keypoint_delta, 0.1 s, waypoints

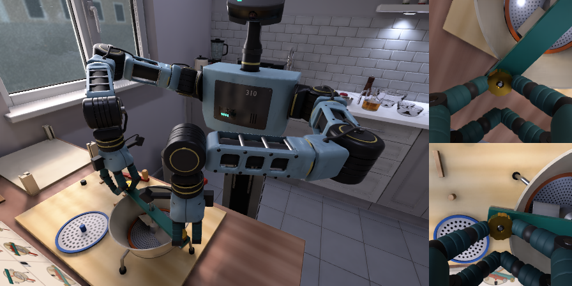R -239 400 422, 0 100 0, 85 0 -53, 18, tips 17 -17 129, 19 17 130, -19 5 126, -19 -5 126. L -38 399 284, 0 100 1, 0 -1 100, 19, tips 20 17 130, 19 -18 131, -19 -4 127, -19 6 127. Base. Camera 1422, 2 51 86, 100 -4 0

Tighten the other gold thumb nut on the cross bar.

R500499500512500492488500507t501508497i499486494m500490495r500510495 L500500501501499487502499515t499494498i500511496m500507497r500493497 B500500500
